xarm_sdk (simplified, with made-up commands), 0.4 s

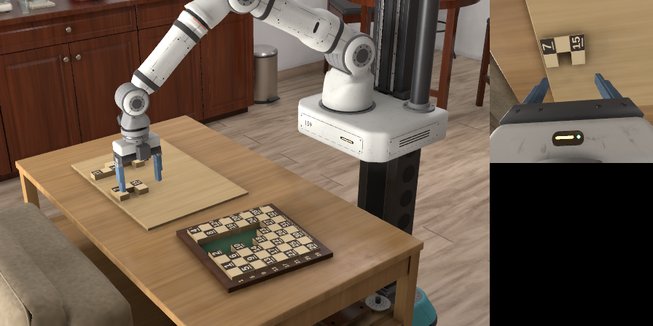R 690 -109 60, 0 1 -100, -100 3 0, 92. Base. Camera 1389 1277 835, -54 -72 -43, -80 60 -2
arm.set_servo_cartesian([690.0, -108.6, 60.1, 179.9, 0.7, -91.8])
arm.set_gripper_position(708)
base.move(0.0, 0.0, 0.0)

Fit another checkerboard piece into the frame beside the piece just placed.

arm.set_servo_cartesian([698.8, -171.6, 51.0, 180.1, 0.2, -90.8])
base.move(0.2, 0.0, 0.0)
